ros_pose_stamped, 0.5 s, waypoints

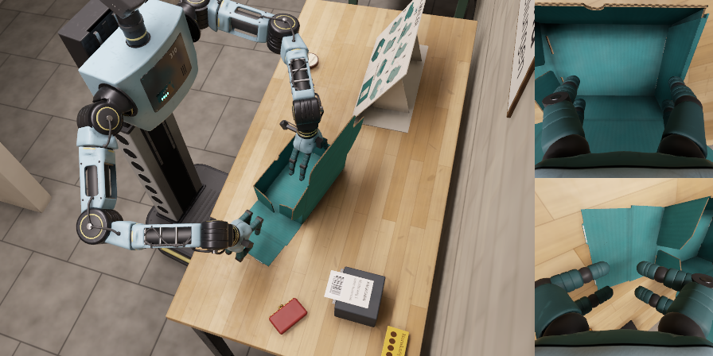R 487 -244 870, 6 48 -87, 11 87 49, 29, tips 19 -23 110, 19 22 109, -19 21 109, -19 -22 110. L 532 44 907, 0 0 -100, 13 99 0, 112, tips 19 66 131, 19 -66 131, -19 -66 131, -19 66 131. Base. Camera 931 -696 2119, -33 43 -84, 87 47 -10
right_pose: {position: {x: 0.4869, y: -0.2440, z: 0.8698}, orientation: {x: 0.063, y: 0.966, z: 0.250, w: 0.013}}
right_gripper: {position: 0.0288}
right_thumb: {thumb_x: 0.0186, thumb_y: -0.0231, thumb_z: 0.1096}
right_index: {index_x: 0.0186, index_y: 0.0219, index_z: 0.1093}
right_middle: {middle_x: -0.0186, middle_y: 0.0214, middle_z: 0.1093}
right_ring: {ring_x: -0.0186, ring_y: -0.0218, ring_z: 0.1095}
left_pose: {position: {x: 0.5324, y: 0.0437, z: 0.9074}, orientation: {x: -0.063, y: -0.998, z: -0.002, w: 0.000}}
left_gripper: {position: 0.1117}
left_thumb: {thumb_x: 0.0186, thumb_y: 0.0663, thumb_z: 0.1312}
left_index: {index_x: 0.0186, index_y: -0.0658, index_z: 0.1311}
left_middle: {middle_x: -0.0186, middle_y: -0.0658, middle_z: 0.1310}
left_ring: {ring_x: -0.0186, ring_y: 0.0660, ring_z: 0.1311}
base: {forward: 0.0000, left: 0.0000, turn_left: 0.000}

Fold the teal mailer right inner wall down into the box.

right_pose: {position: {x: 0.4835, y: -0.2646, z: 0.8245}, orientation: {x: 0.063, y: 0.982, z: 0.175, w: 0.009}}
right_gripper: {position: 0.0296}
right_thumb: {thumb_x: 0.0186, thumb_y: -0.0234, thumb_z: 0.1096}
right_index: {index_x: 0.0186, index_y: 0.0230, index_z: 0.1095}
right_middle: {middle_x: -0.0186, middle_y: 0.0229, middle_z: 0.1095}
right_ring: {ring_x: -0.0186, ring_y: -0.0234, ring_z: 0.1097}
left_pose: {position: {x: 0.5324, y: 0.0439, z: 0.9073}, orientation: {x: -0.063, y: -0.998, z: -0.002, w: 0.001}}
left_thumb: {thumb_x: 0.0186, thumb_y: 0.0657, thumb_z: 0.1307}
left_index: {index_x: 0.0186, index_y: -0.0665, index_z: 0.1306}
left_middle: {middle_x: -0.0186, middle_y: -0.0665, middle_z: 0.1304}
left_ring: {ring_x: -0.0186, ring_y: 0.0656, ring_z: 0.1306}
base: {forward: 0.0000, left: 0.0001, turn_left: 0.001}
